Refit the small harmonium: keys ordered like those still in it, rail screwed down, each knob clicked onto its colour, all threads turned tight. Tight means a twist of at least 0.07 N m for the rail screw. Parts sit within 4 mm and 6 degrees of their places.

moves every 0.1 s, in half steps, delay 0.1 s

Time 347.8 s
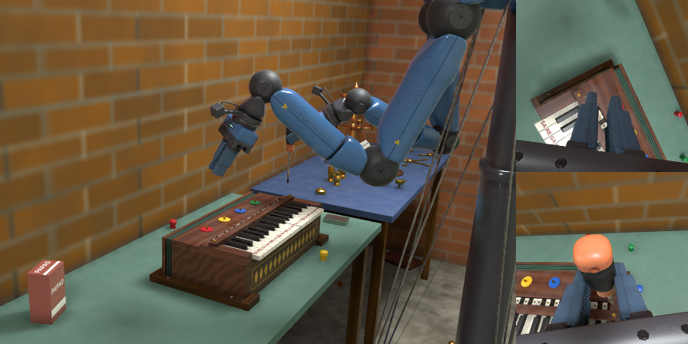C516 R528592672421556524529500596031e646588678 L478593575453588502461477589015e573584570

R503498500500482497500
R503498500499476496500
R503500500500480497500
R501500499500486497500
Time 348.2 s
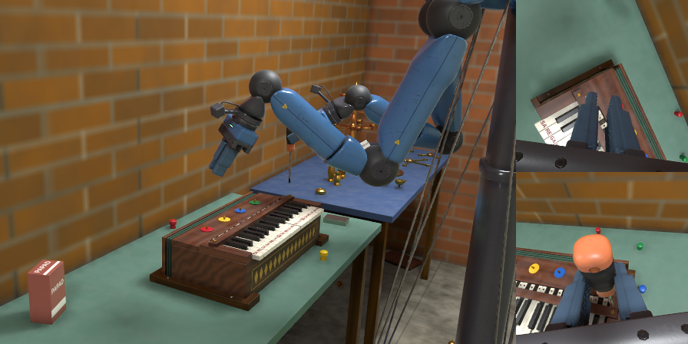C516 R528592672420559512514500599031e648588677 L478593575453588502461477589015e573584570

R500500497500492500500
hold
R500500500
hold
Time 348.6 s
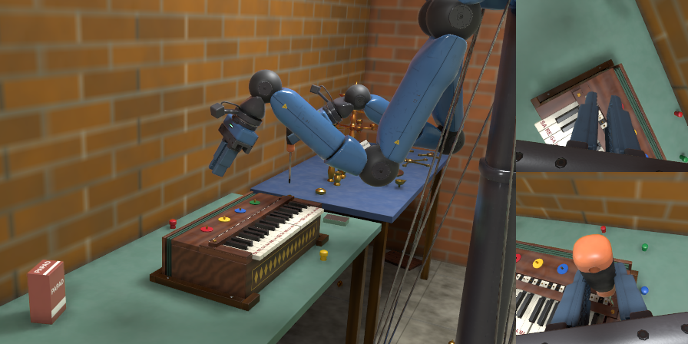C516 R528592672420559508509500600031e649588676 L478593575453588502461477589015e573584570

R503500500
R507508498
R511516494499498499500
R508516494
R501514499500500500500
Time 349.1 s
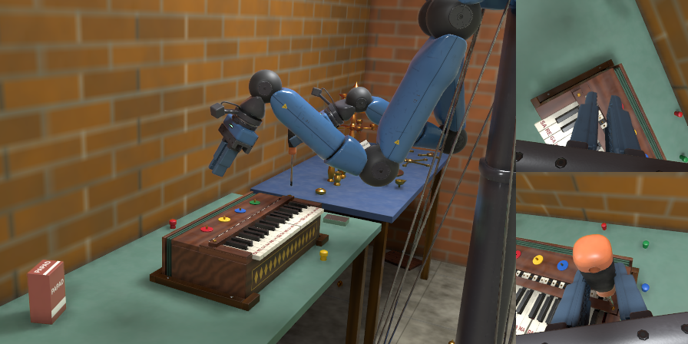C516 R530594671420559507509500600031e651587676 L478593575453588502461477589015e573584570

R500512500
R500510500
R501508501
R501506501
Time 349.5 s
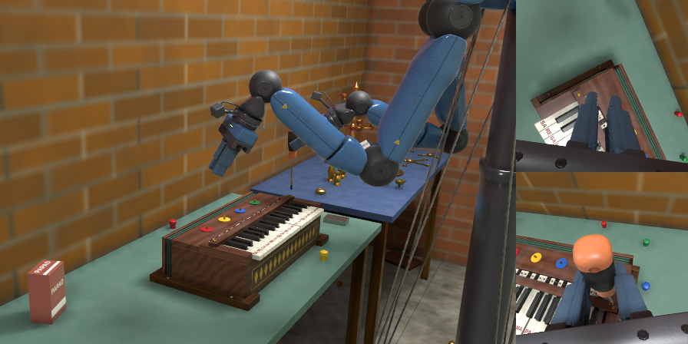C516 R529597671420559507509500600031e652587677 L478593575453588502461477589015e573584570

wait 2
R500500500
hold
R500500500500502500500
R500500500500514500500
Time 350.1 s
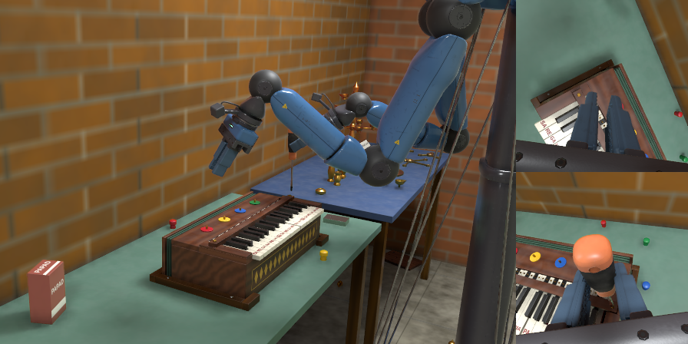C516 R530598671420559507509500600031e653587677 L478593575453588502461477589015e573584570

R500500500501526499500
R500500500501532499500
R501498501500534500500
R501500501500534500500
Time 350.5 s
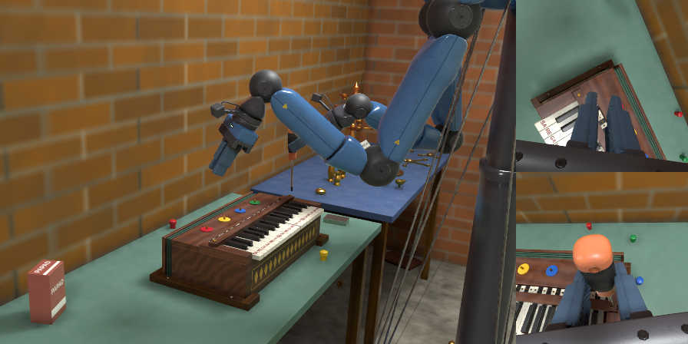C516 R530598672423560521526499597031e649587679 L478593575453588502461477589015e573584570

R500500500500532500500
R500500500500532500500
R501498501500534500500
R501498501500532500500
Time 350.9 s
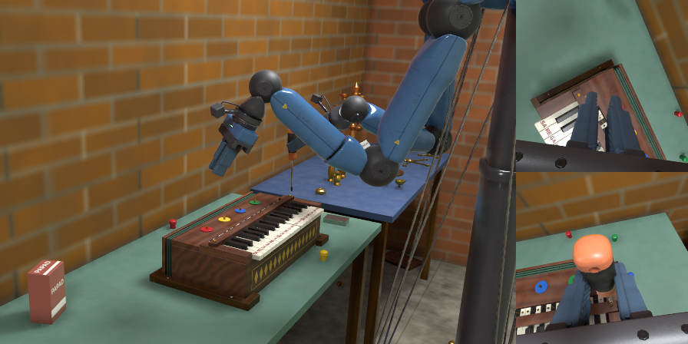C516 R530598672432560542552499585031e640589678 L478593575453588502461477589015e573584570

R500500500500532500500
R500500500500534500500
R501498501500530500500
R501498501500518500500
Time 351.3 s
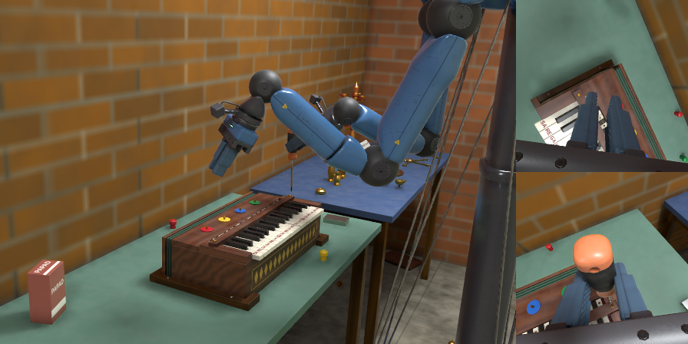C516 R530598672444559558572500569031e630590674 L478593575453588502461477589015e573584570

hold
hold
hold
R500498500500484500500
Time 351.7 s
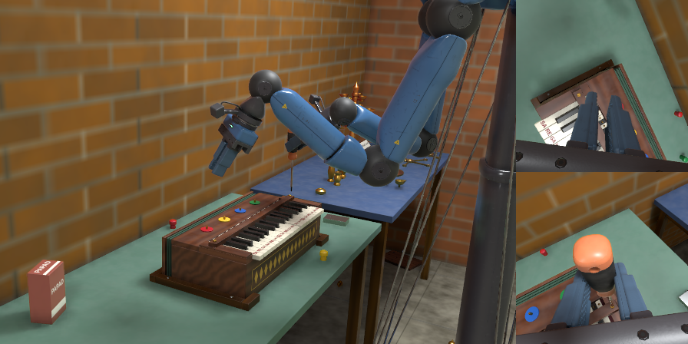C516 R530598672448559561576499565031e627589672 L478593575453588502461477589015e573584570

R499494499500472500500
R501486499500480500500
R500480500
R497476506
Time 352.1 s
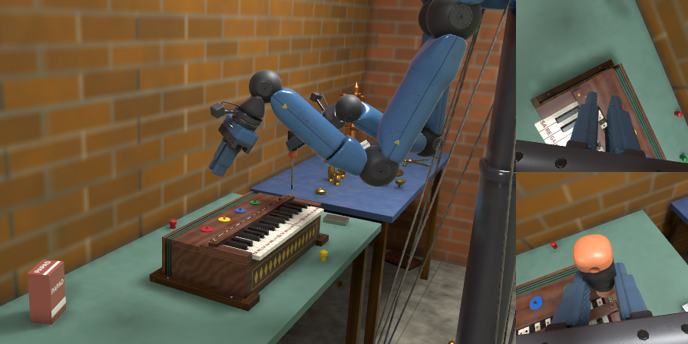C516 R530596672440560553566499575031e632590675 L478592575453588502461477589015e573584570

R494476509
R494486506
R499494501
hold
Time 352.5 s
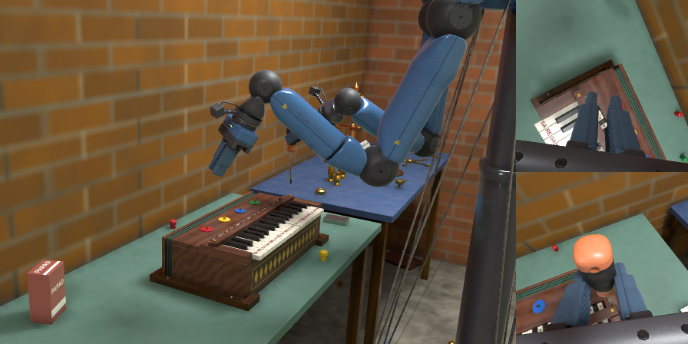C516 R529592673440560553566499575031e630590674 L478593575453588502461477589015e573584570

hold
R499490499
R493480499
R480466495
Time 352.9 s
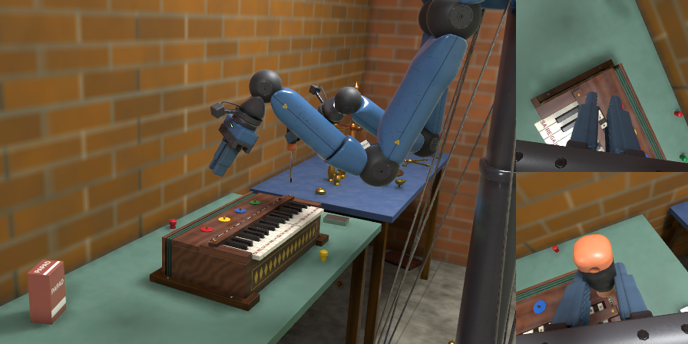C516 R529591673440560553566499575031e630590674 L478592575453588502461477589015e573584570

R470454493
R465452493
R469460495
R482476496
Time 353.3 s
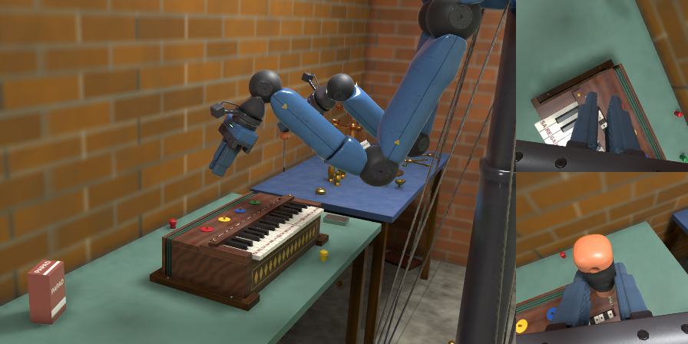C516 R522582672440560553566499575031e621589669 L478593575453588502461477589015e573584570

hold
hold
hold
hold
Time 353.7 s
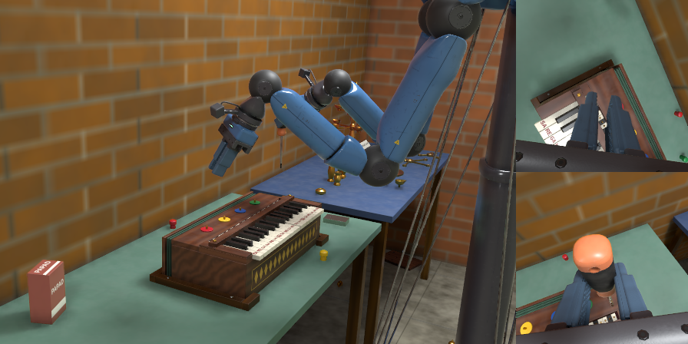C516 R521580672440560553566499575031e617588668 L478593575453588502461477589015e573584570

hold
B498505504
B495513512
B491522521
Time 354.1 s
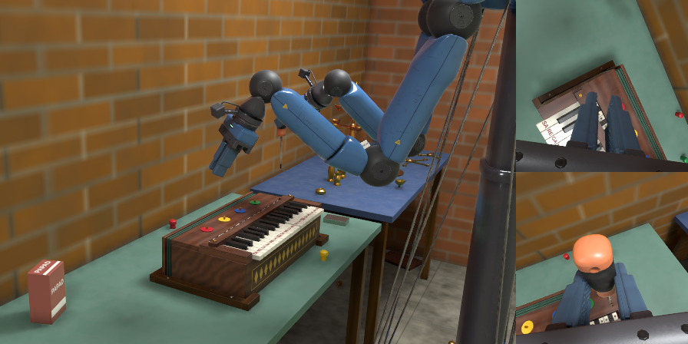C516 R520580671440560553566499575031e617588667 L478593574453588502460477589015e574584569

B488530528
B485536533
B483539536
B483540538
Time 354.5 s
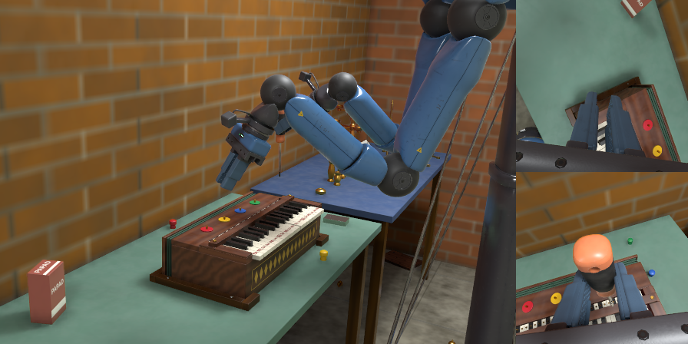C516 R519580643435560547558499581031e615588652 L486593543453588498452477585015e580584551

B484540538
B485537535
B486532531
B489526525
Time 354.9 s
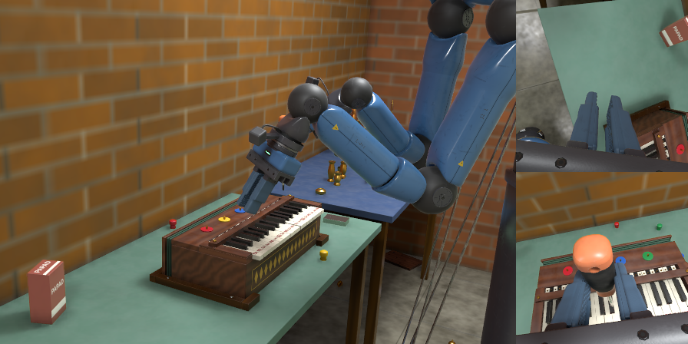C516 R520580611430560539549499587031e615588630 L499593508454588493443477579015e591584526

B493518518
B497509509
hold
hold
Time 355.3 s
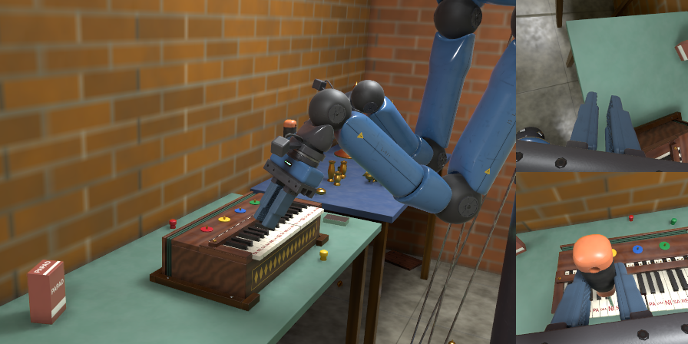C516 R522579597428559536545499590031e616588620 L506593493454588491439476576015e598584514

hold
hold
hold
hold
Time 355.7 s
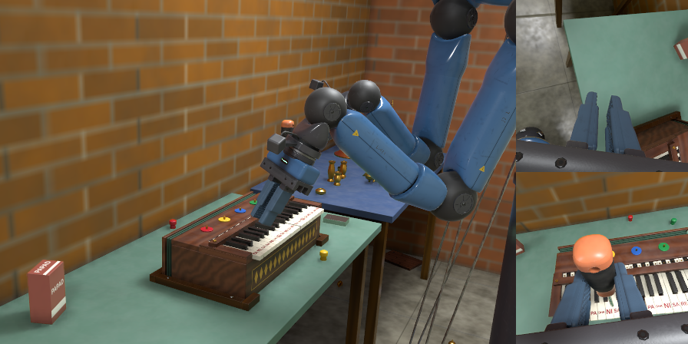C516 R521580600428560536545500590031e615588620 L505593496454588490439477576015e598584515

hold
hold
hold
R482504493500496500500
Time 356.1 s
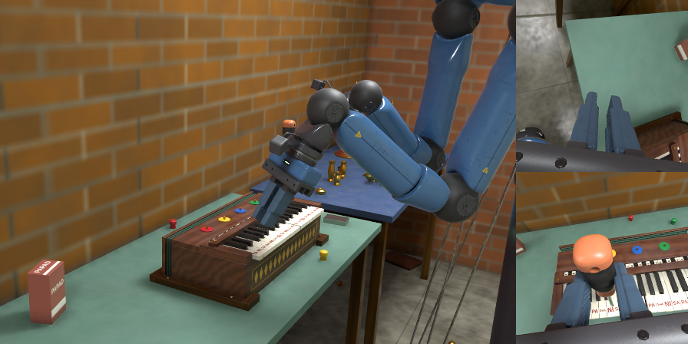C516 R522580598428560536545499590031e616588620 L505593495454588490439477576015e598584514

R462508479500490500500
R442512468499484499500
R426514461499480499500
R419518457500478500500
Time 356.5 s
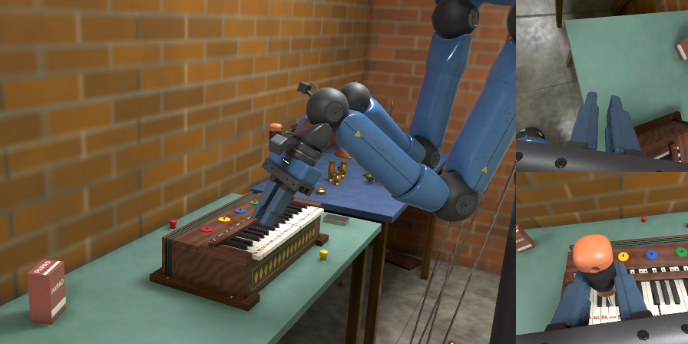C516 R511582594426560529536499593031e612588618 L505592495454588490439477576015e598584515

R416520457500478500500
R416518457499478501500
R417516456499476501500
R420518459500476503500
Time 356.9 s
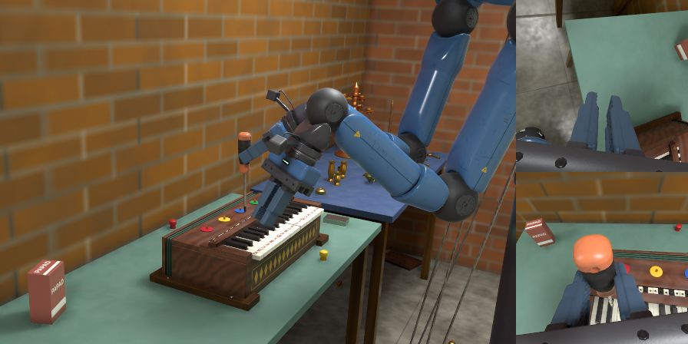C516 R492586584422560517521500598031e602585613 L505593495454588490439477576015e598584514

R427518463500480503500
R446516470499484501500
R464516479499488501500
R481514490
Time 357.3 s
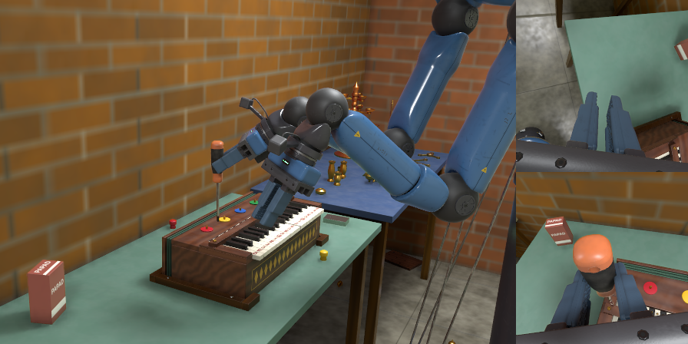C516 R478590577420559506507500600031e592581610 L505593495454588490439477576015e598584514

R496508499
R501502499
hold
hold
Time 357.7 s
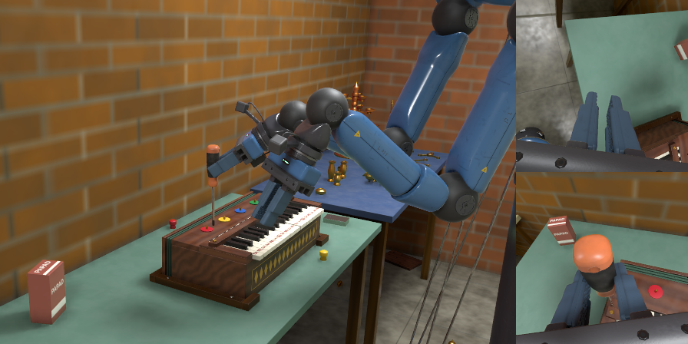C516 R476592576419559504506500600031e591580610 L505593495454588490439477576015e598584514

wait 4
R500498500
hold
hold
R500480500
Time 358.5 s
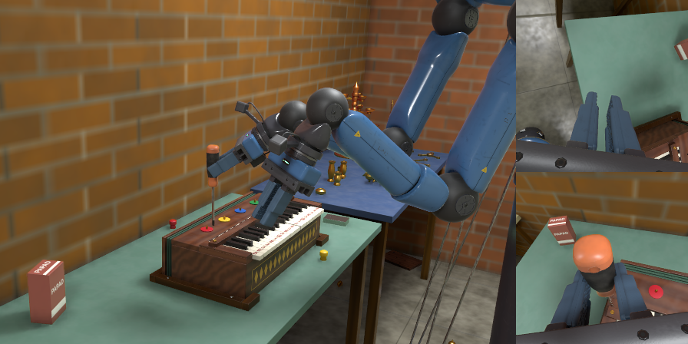C516 R476592576419559504506500600031e591580610 L505593495454588490439477576015e598584514

R501460499
R501452499
R500458500
R501474501
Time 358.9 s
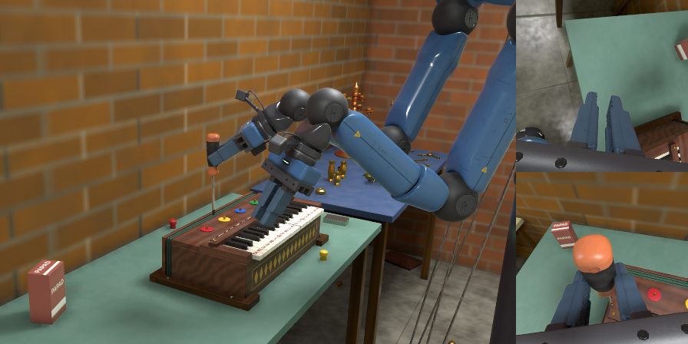C516 R476584576419559504506500600031e589579609 L505593495454588490439477576015e598584514

hold
R500498500
hold
hold
B500506500
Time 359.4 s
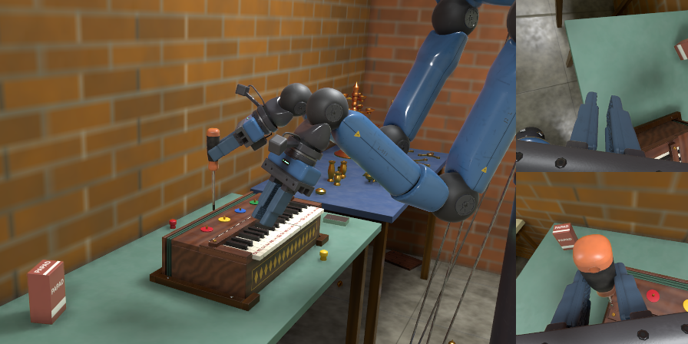C516 R476582576419559504506500600031e589579608 L505593495454588490439477576015e598584514

B502515500
B503525500
B504534500
R500500489503500500500 B505542500
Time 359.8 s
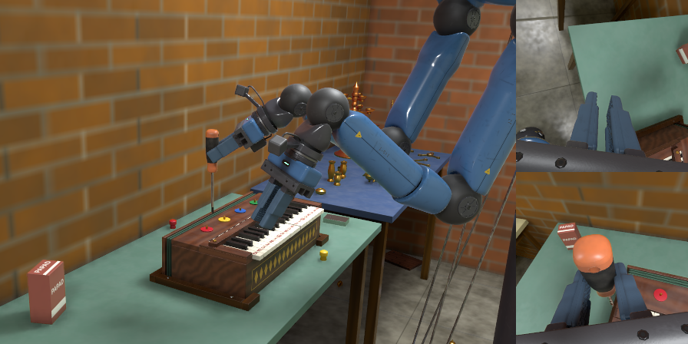C516 R476582570419559504505501600031e588579603 L505592488454588490439477576015e598584509

R500500492 B506549500
B506553500
B507556500
B507557500
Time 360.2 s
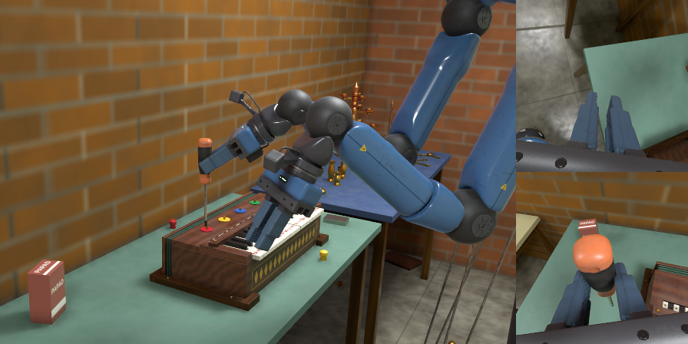C516 R473582546419559505505499600031e586579581 L502593465454588490439477576015e596584487

B507557500
B507555500
B506552500
B505546500
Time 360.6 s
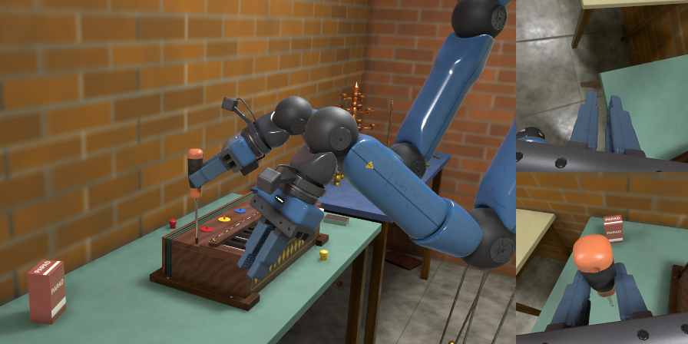C516 R471582520419559505505499600031e584579556 L500593439454588490439477576015e593584462

B505539500
B504530500
B502521500
B501511500
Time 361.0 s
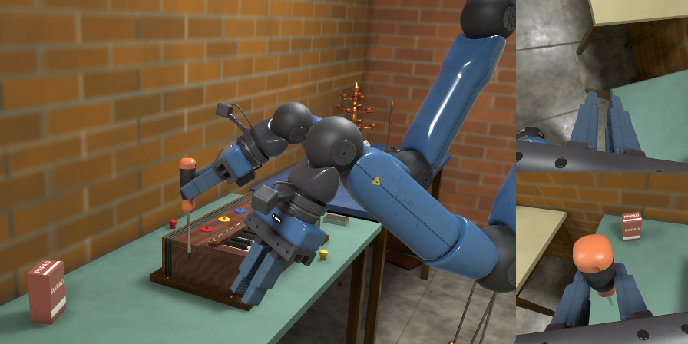C516 R470582503419559505506499600031e582579537 L499593422454588491439477576015e592584444

hold
hold
hold
hold
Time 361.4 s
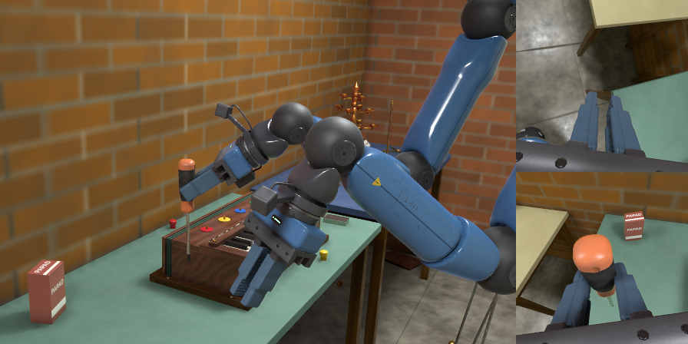C516 R470582503419559505505500600031e582579535 L499592422454588490439477576015e592584441

hold
hold
R503502520500508500500 B500500500
R504504548500516500500
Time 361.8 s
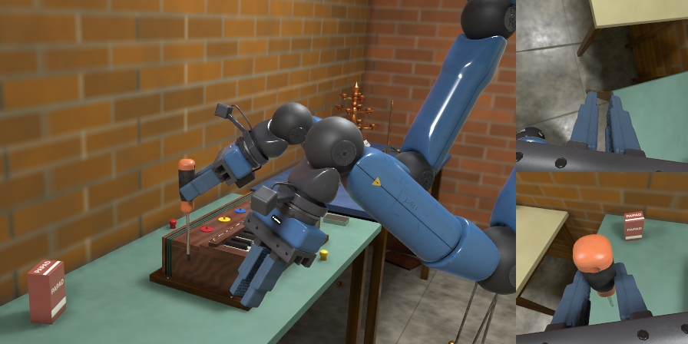C516 R470582503419559505506499600031e582579535 L498593421454588490439477576015e592584441

R507504573500524500500
R510506590500532500500
R508510595500536500500
R508508595500536500500
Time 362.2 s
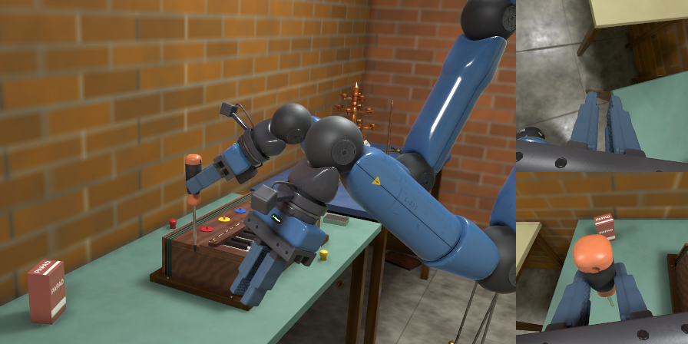C516 R471584520422559521527500596031e584580538 L499592422454588490439477576015e592584441

R510508593501536501500
R511508597501536501500
R513508599501536499500
R511508597500536500500
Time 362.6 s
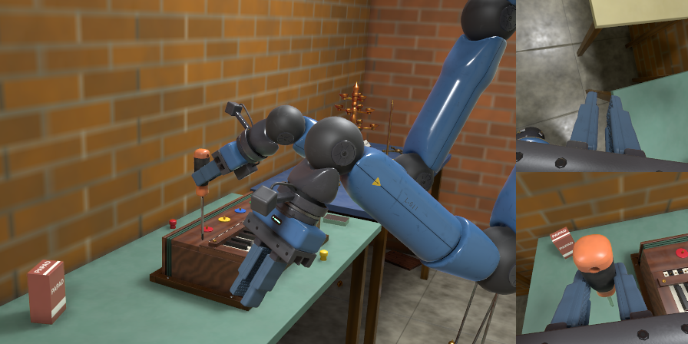C516 R474586542431559542552500586031e584581542 L498593421454588490439477576015e592584441

R511508595500536500500
R513508593500534500500
R513508590500534500500
R513508588500534500500
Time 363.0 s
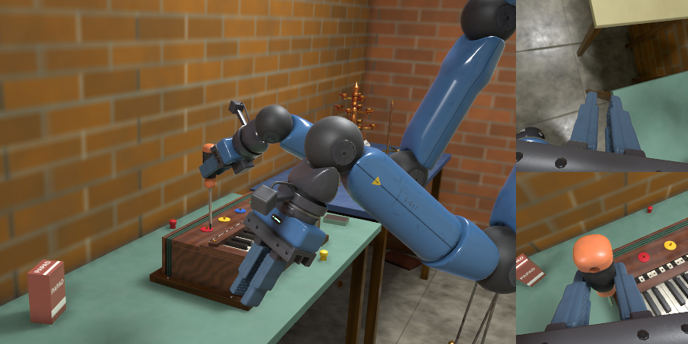C516 R476588563445559559573500568031e582581546 L498593422454588490439477576015e592584441

R509512568500526500500
R508512547501518499500
R505510524
R502508507500502500500
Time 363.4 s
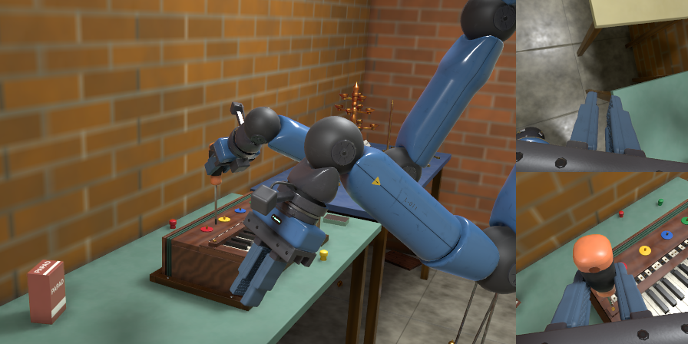C516 R478591577457559568584499554031e580580549 L498593422454588490439477576015e592584441

R501506499
hold
hold
hold
R500508497
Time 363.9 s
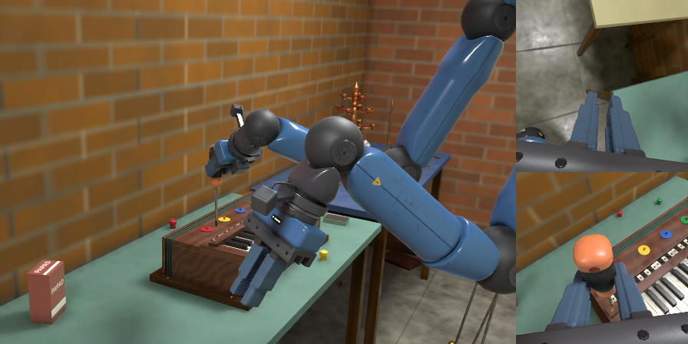C516 R478592577457559568584499554031e580580549 L499593421454588490439477576015e592584441

R500516494
R500516494501500501500
R500514497
R501512499
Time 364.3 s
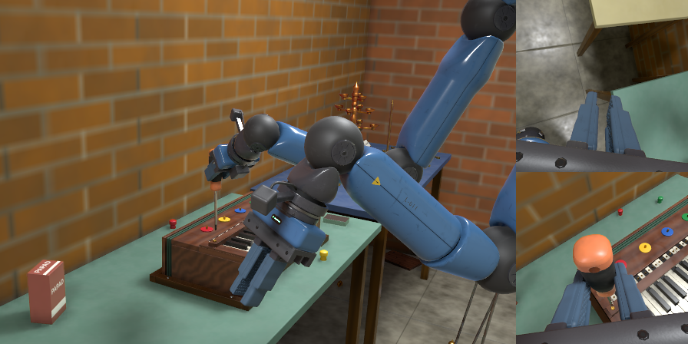C516 R478595576457559568584499554031e580580549 L498593421454588490439477576015e592584441

R500508500
R500508500
R501508501
hold
